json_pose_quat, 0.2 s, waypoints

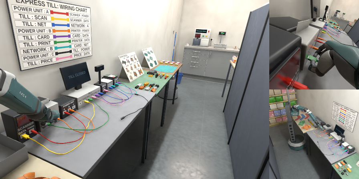R 660 -493 833, 45 11 -89, 31 -95 4, 4, tips 17 33 107, 18 60 109, 7 45 63. Base. Camera -165 -241 1343, 63 -69 -36, -73 -68 5
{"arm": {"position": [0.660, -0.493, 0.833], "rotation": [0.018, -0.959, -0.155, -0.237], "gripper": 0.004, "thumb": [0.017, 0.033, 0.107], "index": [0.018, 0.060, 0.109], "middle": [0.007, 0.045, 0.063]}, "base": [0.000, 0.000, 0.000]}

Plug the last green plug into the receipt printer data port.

{"arm": {"position": [0.664, -0.492, 0.833], "rotation": [0.017, -0.959, -0.155, -0.236], "gripper": 0.000, "thumb": [0.022, 0.061, 0.086], "index": [0.025, 0.033, 0.086], "middle": [0.007, 0.045, 0.062]}}
